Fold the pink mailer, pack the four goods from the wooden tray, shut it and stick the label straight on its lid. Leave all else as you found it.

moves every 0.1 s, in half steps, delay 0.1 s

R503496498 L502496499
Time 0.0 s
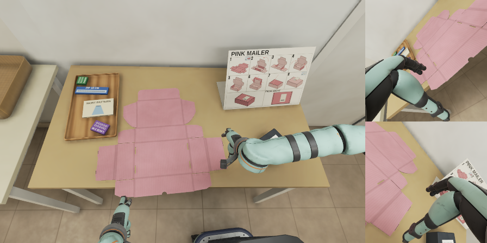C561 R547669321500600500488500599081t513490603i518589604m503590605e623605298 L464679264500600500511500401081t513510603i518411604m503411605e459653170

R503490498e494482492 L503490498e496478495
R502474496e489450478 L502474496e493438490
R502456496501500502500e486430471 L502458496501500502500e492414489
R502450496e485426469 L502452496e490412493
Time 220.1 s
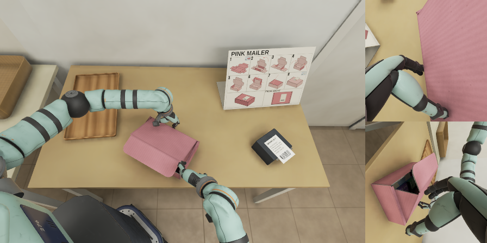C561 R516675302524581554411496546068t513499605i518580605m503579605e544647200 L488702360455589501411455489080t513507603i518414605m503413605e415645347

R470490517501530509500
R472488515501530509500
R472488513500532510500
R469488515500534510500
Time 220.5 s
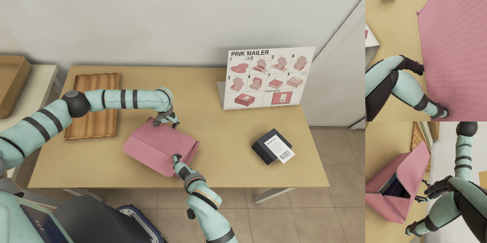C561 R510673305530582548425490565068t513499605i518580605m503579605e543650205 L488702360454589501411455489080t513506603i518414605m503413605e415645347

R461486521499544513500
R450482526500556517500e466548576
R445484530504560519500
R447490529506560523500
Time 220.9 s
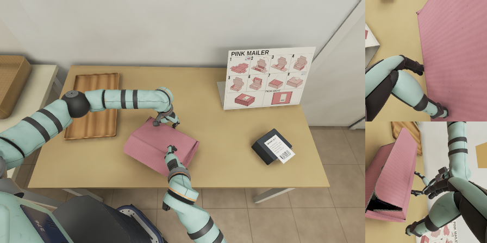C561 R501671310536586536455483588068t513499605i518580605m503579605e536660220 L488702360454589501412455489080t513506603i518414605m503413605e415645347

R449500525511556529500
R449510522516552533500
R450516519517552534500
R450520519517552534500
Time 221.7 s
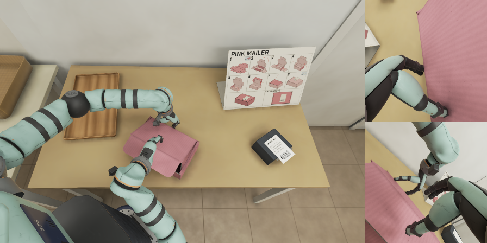C561 R480677320518593532541463583068t513499605i518580605m504579605e500684236 L488702360454589501412455489079t513506604i518414605m503413605e416645347

Lt501498501
hold
hold
R501500504503500498500 L496492498
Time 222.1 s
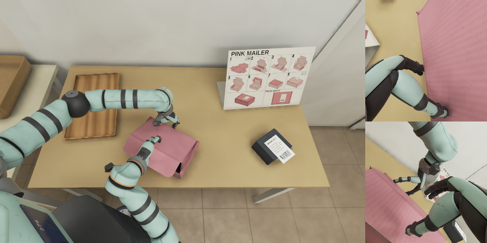C561 R479677320517593533543463582068t513499605i518580605m504579605e500684236 L488702360454589501412455489080t513506604i518414605m503413605e416645347

R501506509509498496500 L492486496t501497500
R505516511515498494500e537488490
R509526513520500490500e541486485 L498494497500498500500t501500500
R513528518519500489500e533486488 Lt499503501
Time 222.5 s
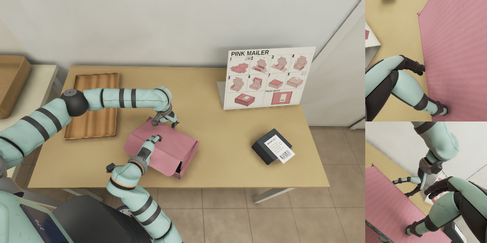C561 R480680323521589541541454579068t513499605i518580605m504579605e506682234 L487700359455589501411455489077t514503604i518414605m503413605e414644348

R515524524516500491500e526484496 Lt499504500
R517516530511500495500 Lt499504500
R518508532508498497500t500503500
R512502521t500505501
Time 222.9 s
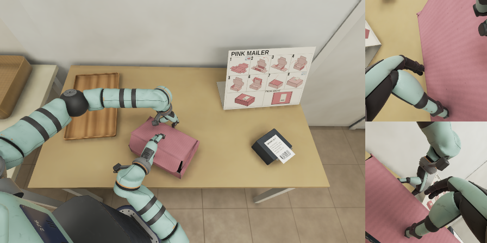C561 R484685329526583549538444574072t512494604i518580605m504579605e511679235 L487700360455589501412455488081t513508604i517413605m503413605e414644348

Rt500507501 Li502500500
Rt500508501
Rt501509501
R502498499502502499500t501509501 Li503500500
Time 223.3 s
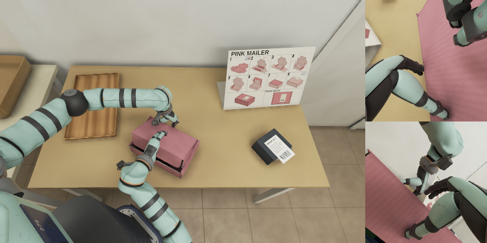C561 R485685331526582550537443574071t512496604i518580605m504579605e511679235 L487700360455589501412455488081t512509604i516413605m503413605e414644348

Rt501509501
R500498500 Lt501499500
Li503500500
Rt500508501
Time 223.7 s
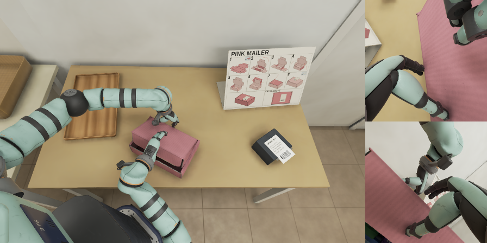C561 R485685331527582550538443573069t513498604i518580605m504579605e511679235 L487700360455589501412455488081t512509604i517413605m503413605e414644348

hold
R500506497498498501500 Lt501499501
R501524494494498505500t501507501 Li503501500
R500538493487498507500
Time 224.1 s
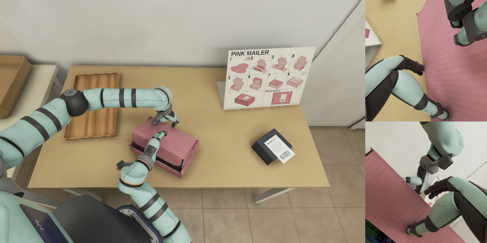C561 R485686331525583549537444574066t512501604i518580605m504579605e511679234 L487700360455589501412455487081t513509604i517413605m503413605e414644348

R499540491481498508500e502502499 Li504501500
R495536486478500511500t500503501e498502501
R490530483473500514500t500502501 Li503499499
R489528481469500515500t500501500 Lt499501500i502498499
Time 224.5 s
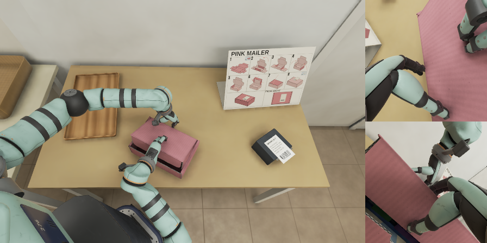C561 R484695328519591537541459581067t513501605i518581605m504581605e510680234 L488700360455589501412455488081t513508604i519415606m503413605e414644348

R490530483469500515500 Li502498498
R491530487475500513500t500498500m500498501 Li501496498
R494526492484500509500t499496500i500498501 Li501495497
R496518495491500504500t499496499i500498500 Li500494497
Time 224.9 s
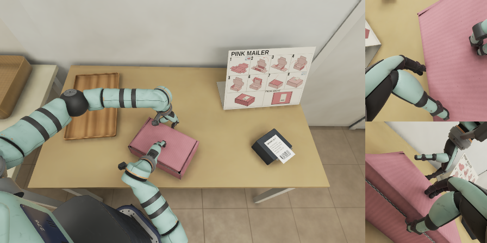C561 R482702325509598518544479587067t513502605i518580605m503582605e506682235 L487700360455589501412455488081t513509604i520415606m503413605e414644348

R498508497t500498499i500499500m500496500 Li499496498
Li498498499
Ri500501500m500494501 Li499499500
Rm501493501 Li499499500
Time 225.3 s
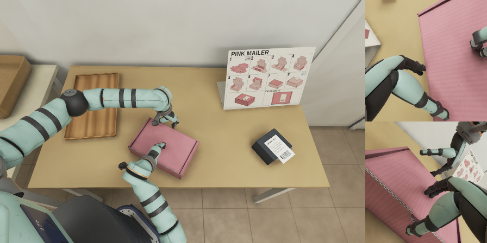C561 R481704325509598516544482588069t513499604i518579605m503583605e506682235 L487700359455589501412455488081t512509604i518415605m503413605e414644348

R498480494 L499474498
R493442487m501492500e500494510 L499436498
R496418488501496502500t500507500i500494500m500497500e506486515 L489412498499502496500t500492501i500504500m500505500
R503420493504488499500t500512500i500489500m500494500e526474516 L469412495499506488500t500487501i500510500m500511500
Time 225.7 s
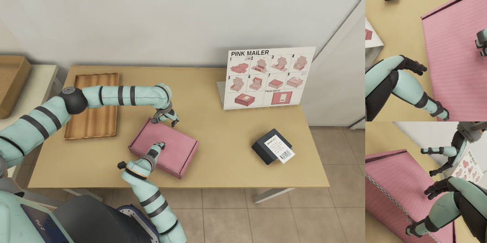C561 R481696323508598516544482588066t513499604i518580605m504576605e506681236 L487692360455589501411456488081t512508604i518414605m503413605e412638351

R511434502509480499500t500513500i500488500m500490500e545466507 L443434492496510481500t500487500m500512500
R517448510513474501500t500512500i500488500m500488500e554464496 L417462491493516470500t500490500i500506499m500512500
R521462512516476498500t500511500i500488500m500488500e553470484 L403478491494518465500t500490500i500507499m500512500
R522474506521482495500t500502500i500498500m500499500 L397484490493518463500t500488500i500510500m500512500
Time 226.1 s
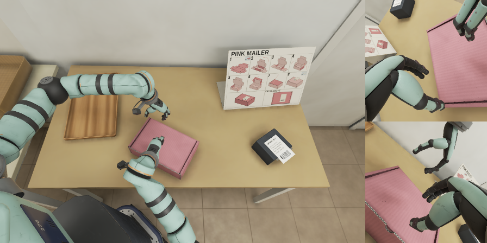C561 R484683325505597525529475592039t513514604i518565605m504565606e516674236 L474680358473596502404473498055t513493605i518425606m503428605e386638356

R523486501525488494500t501512498i500492499m500496499 L396486489493520463500t500490500i500511500m500505500e352520479
R520494498529494492500t500501500i500496500m500496500 L397488490493520463500t500497500i500507500m500505500
R519498496532498489500t500503500 L399488489493518463500t500497500i500505500m500504500
R518502494532500489500t500506499i500495499m500497499 L399488489493518463500t500497499i500503499m500502499
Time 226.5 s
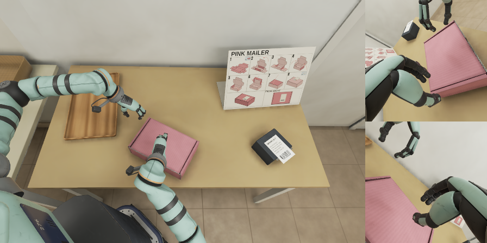C561 R488681326508590543520456587025t513521604i518558605m504560605e521675227 L452677357501600500401501513035t513484605i517436606m503437606e354640349

R514502495526500491500t501519495i500488497m500494498 L421492493495516472500t501487497i500509498m500505498
Rt499500500i500499500m500499500 L463496497t500497500i500503500m500502500
Rt499493502i500505501 Lt501493499i500505500m500503500
Lt500506501i500497501m500498501
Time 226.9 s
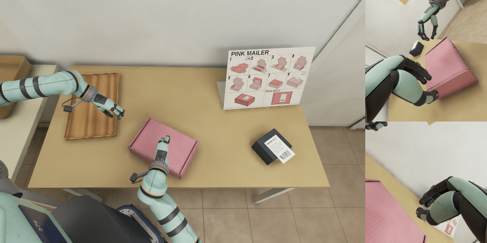C561 R490681326513582556517443580012t513529603i518552604m504556605e521677222 L440676355518598496404518521023t513477604i517442605m504441605e342638342

Rt500495501
hold
L496496495
R496494495 L496496495
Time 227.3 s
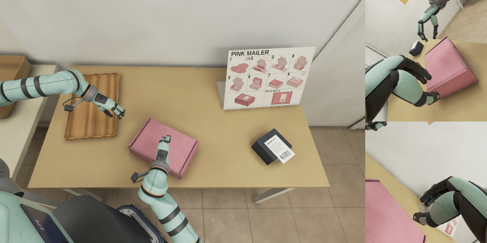C561 R491681326512582556517443580023t512521604i518557605m504557605e521677223 L440676356517598496404517521029t513481604i517440605m504439605e341638342

hold
hold
hold
B500499500
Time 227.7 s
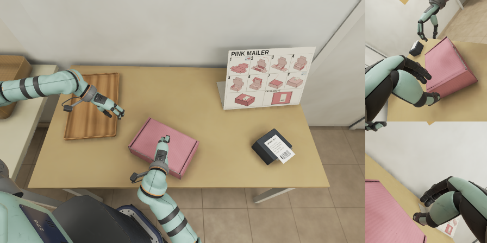C561 R490681326512582556517443580023t513521604i518557605m504557605e521677223 L440676356517598496404517521030t513482604i517440605m503439605e341638342

B501496502
L499496496 B502491505
B503486507
B504481510
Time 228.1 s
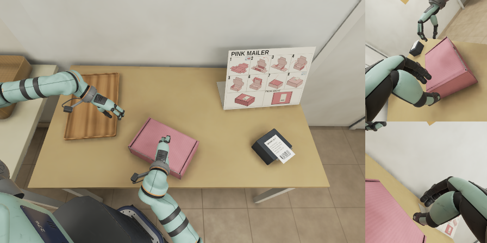C561 R492681326512582556516443581023t513521604i518557605m504557605e525677222 L441676354517598496404518520030t513482604i517440605m504439605e343638339

B505476512
B506472514
B507468516
B508464519
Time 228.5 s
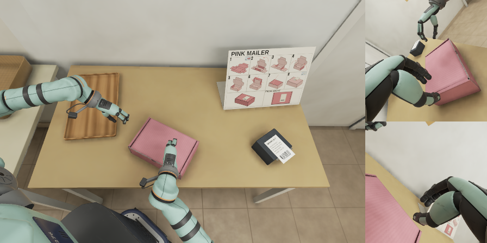C561 R499681322509582556513443581023t513521604i518557605m504557605e536677220 L447676348517598497403518516030t513482604i517440605m503439605e349638330

B509459521
B510455523
B511452525
B511449526
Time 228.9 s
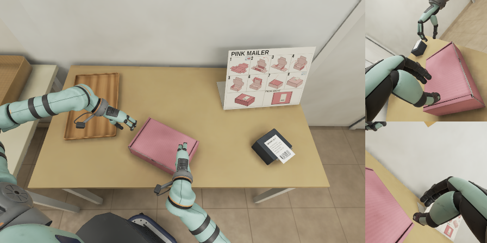C561 R510681318505582557507443582023t513521604i518557605m504557605e554677219 L456676340517598498402518509030t513482604i517440605m503439605e360638315

B512445528
B513442530
B514440531
B515438532
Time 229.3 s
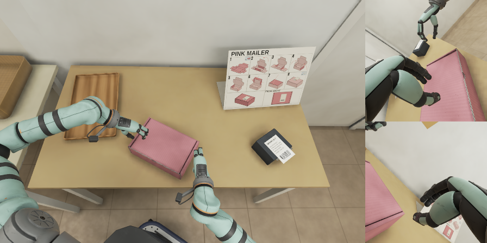C561 R525681313500582557500443582023t513521604i518557605m504557605e577677219 L468676331518598500402518500030t513482604i517440605m504439605e376638297

B515435534
B516433535
B516432535
B516430536
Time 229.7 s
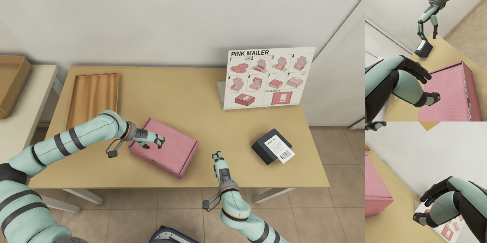C561 R542681310494582557491443582023t513521604i518557605m504557605e604677222 L485676321517598502402518489030t513482604i517440605m504439605e396638277

B517429537
B517429537
B517429536
B517429536
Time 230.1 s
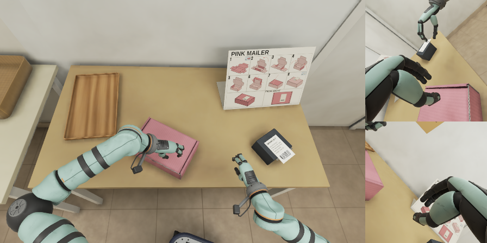C561 R561681308488582556482443580023t513521604i518557605m504557605e633677228 L503676313517598504404517478030t513482604i517440605m503439605e419638259

B517429537
B516429537
B516430536
B516432535
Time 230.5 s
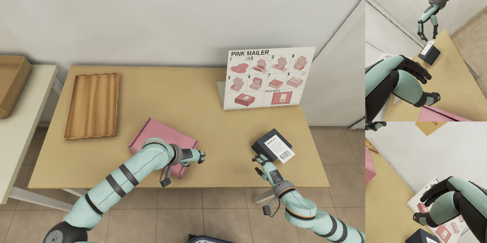C561 R580681309481582554473443577023t513521604i518557605m504557605e661677237 L522676307517598505407517468030t513482604i517440605m504439605e445638244

B516433534
B515435534
B515437533
B514440531
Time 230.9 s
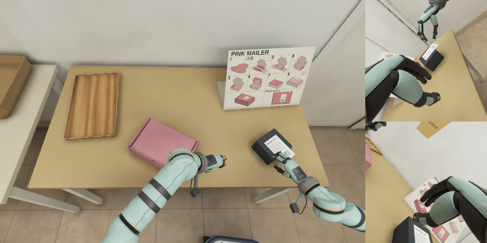C561 R598681311476582552465443574023t513521604i518557605m504557605e685677248 L540676303516598507411517458030t513482604i517440605m504439605e470638233

B513443529
B512446528
B512449527
B511452525
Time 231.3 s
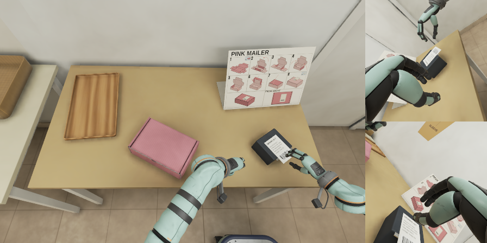C561 R612681314471582549458443571023t513521604i518557605m504557605e705677259 L555676301515598509415517450030t513482604i517440605m504439605e491638225

B510455523
B509460520
B508464518
B507468517
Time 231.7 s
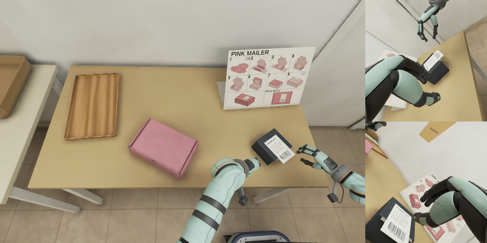C561 R623681318468582547454443568023t513521604i518557605m504557605e719677269 L567676301514598509418517445030t513482604i517440605m504439605e508638221

B506472515
B504477512
B503482509
B503487507
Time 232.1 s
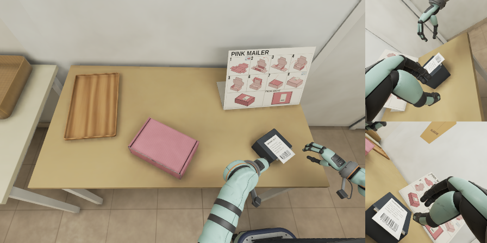C561 R629681320466582546451443566023t513521604i518557605m504557605e727677275 L574676301514599510421517442030t513482604i517440605m503439605e518638218

L498498497 B502491505
B501495502
hold
hold
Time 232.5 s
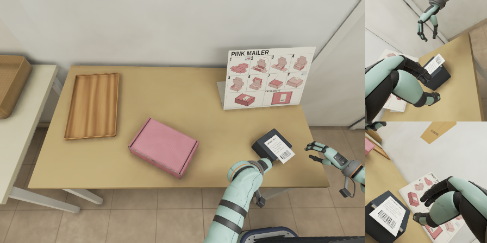C561 R630681321466582546451443566023t513521604i518557605m504557605e729677276 L575676301514598510421517441030t513482604i517440605m504439605e520638218

R497532490511502509500
R496568481522506516500
R494580475526506518500e499558424
R494576477528504519500t500501500e490548428
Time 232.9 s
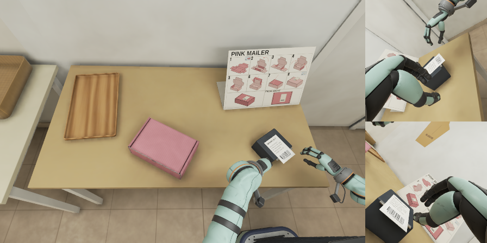C561 R629692318460572557459431559023t513521604i518557605m504557605e729686265 L575676301514598510421517441030t513482604i517440605m504439605e520638218

R488564494528504519500i500499500e480538441
R483550510526502518500t500502500i500498500m499499500
R480530520519500513500t500504500
R483512524512500506500t500501500m500499500
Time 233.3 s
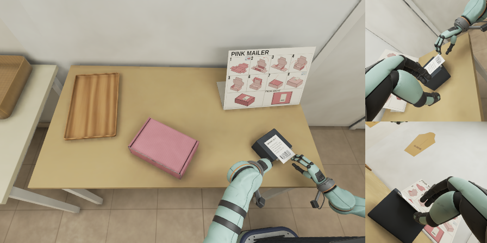C561 R624704320453555569469417546020t513523604i518556605m503556605e723692256 L575676301514598510421517441030t513482604i517440605m504439605e520638218

R486500525
R486496522
R494494512
R500496503t500502500i500498500m500497500
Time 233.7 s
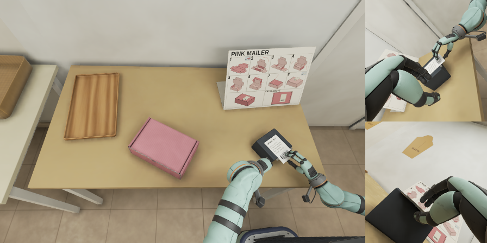C561 R621704325453553570470415544020t513523604i518555605m504556605e719691259 L575676301514598510421517441030t513482604i517440605m504439605e520638218

Rt500504500i500496500m500495500
Rt500504500i500496500m500495500
Rt500504500i500495500m500495500
Rt500504500i500495500m500495500
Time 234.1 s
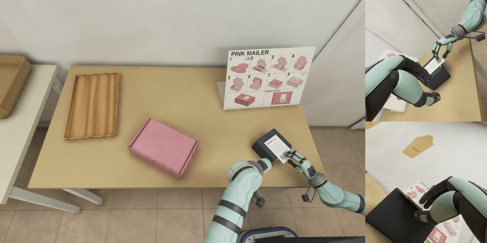C561 R621704325453553570470415544011t513527604i518551605m504551605e718691259 L575676301514598510421517441030t513482604i517440605m504439605e520638218

Rt500504500i500495500m500495500
Rt500504500i500495500m500495500
Rt500504500i500495500m500495500
Rt500505500i500495500m500499500
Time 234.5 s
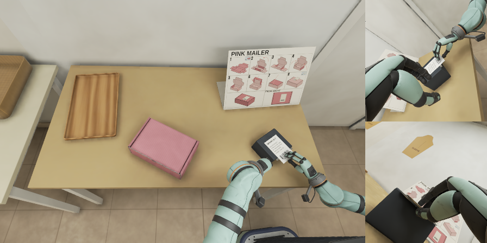C561 R621704325453553570470415544002t513531605i518546606m504546606e719691259 L575676301514598510421517441030t513482604i517440605m503439605e520638218

Rt500506500i500499500
Rt500505498i500496498m500497498
Rt501508497i499493497m500495498
Rt501511495i499492496m500494497
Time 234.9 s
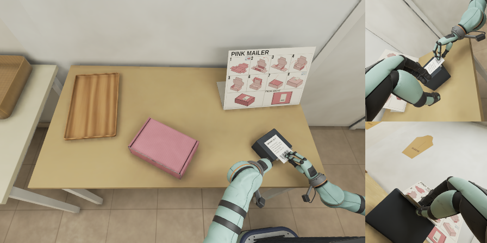C561 R621704325453553570470415544000t513532605i518544606m504545606e719691259 L575676301514598510421517441030t513482604i517440605m504439605e520638218

Ri499493497m500495498
Ri500494497
R503500498500500500500i500494497
Ri500494497
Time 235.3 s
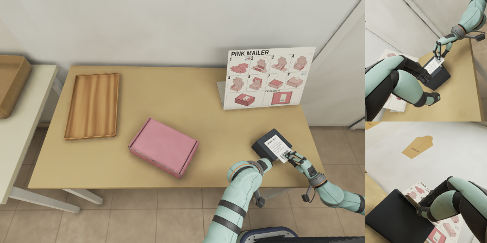C561 R621704325453553571471415544000t513533604i518543606m503544605e719691259 L575676301514598510421517441030t513482604i517440605m504439605e520638218

Ri500494497
R503498498
R504488495
R507474493
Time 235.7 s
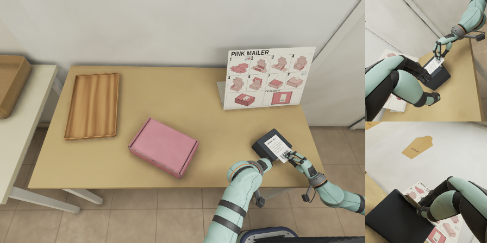C561 R621703325453553571471415544000t513533604i518542605m503543605e719691259 L575676301514598510421517441030t513482604i517440605m503439605e520638218

R511460487
R511448485
R509438486e514492512
R507430490
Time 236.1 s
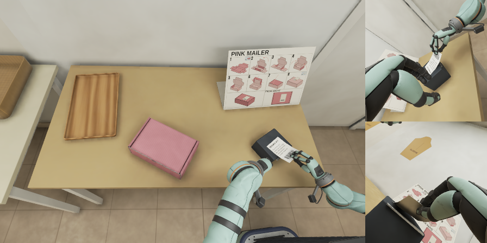C561 R623693322453553570470415544000t512533604i518541605m503543605e722690259 L575676301514598510421517441030t513482604i517440605m504439605e520638218

R499432496504510502500
R491432501508522504500
R481434508515536507500e420514481
R474442512519546509500e398510478
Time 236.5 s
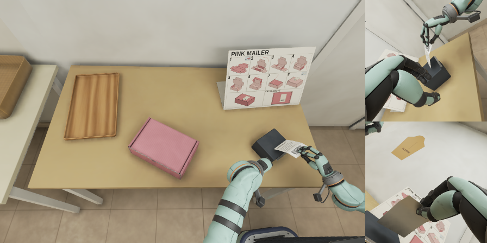C561 R621678323463548580479412543000t512533604i518541605m503543605e713692258 L575676301514598510421517441030t513482604i517440605m504439605e520638218

R483464507512532506500
R496486501
hold
hold
